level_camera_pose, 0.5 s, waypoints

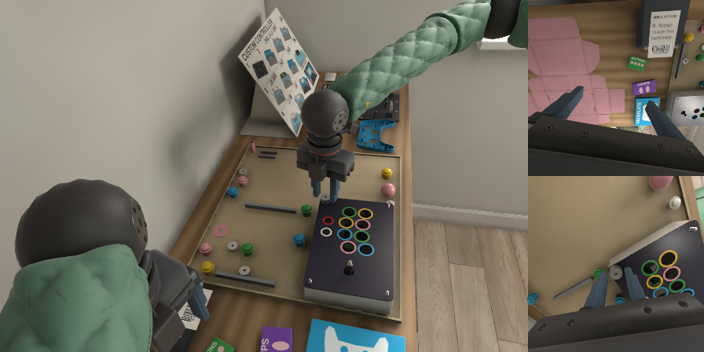R 74 569 587, 0 100 0, 84 0 -55, 31. L -158 404 177, 0 100 0, 53 0 85, 110. Base. Camera 1447, -7 65 76, 99 11 0
R518642397500600500584500445031 L460601294500600500553500585110 B500500500

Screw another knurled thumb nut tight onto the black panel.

R505637392500600500600500497035
